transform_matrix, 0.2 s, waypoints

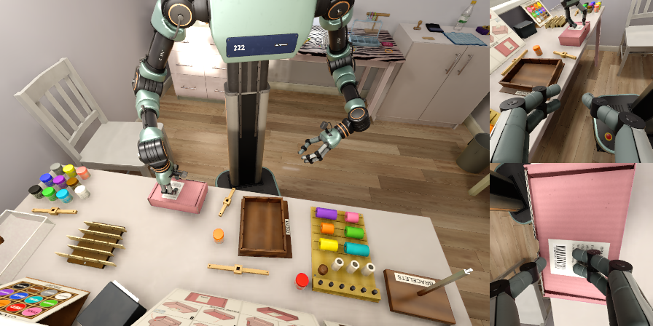R 296 -364 64, -15 5 -99, 94 -32 -16, 36, tips 0 -44 144, 12 9 144, -12 9 144. L 297 150 152, 11 -84 -54, -98 0 -21, 29, tips 0 24 145, 12 -23 147, -12 -23 146. Base. Camera 888 -198 817, -66 13 -74, 18 98 1
right matrix: 0.322 0.935 -0.148 0.296 0.947 -0.318 0.051 -0.364 0.001 -0.157 -0.988 0.064; gripper: 0.036; thumb: 0.000 -0.044 0.144; index: 0.012 0.009 0.144; middle: -0.012 0.009 0.144
left matrix: -0.175 -0.978 0.113 0.297 -0.548 0.001 -0.837 0.150 0.818 -0.208 -0.536 0.152; gripper: 0.029; thumb: 0.000 0.024 0.145; index: 0.012 -0.023 0.147; middle: -0.012 -0.023 0.146
base: 0.000 0.000 0.000

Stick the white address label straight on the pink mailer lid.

right matrix: 0.355 0.932 -0.077 0.281 0.935 -0.353 0.032 -0.361 0.002 -0.083 -0.997 0.072; thumb: 0.000 -0.043 0.144; index: 0.012 0.011 0.145; middle: -0.012 0.010 0.144
left matrix: -0.174 -0.978 0.112 0.297 -0.548 0.001 -0.837 0.150 0.818 -0.207 -0.536 0.152; thumb: 0.000 0.023 0.145; index: 0.012 -0.022 0.147
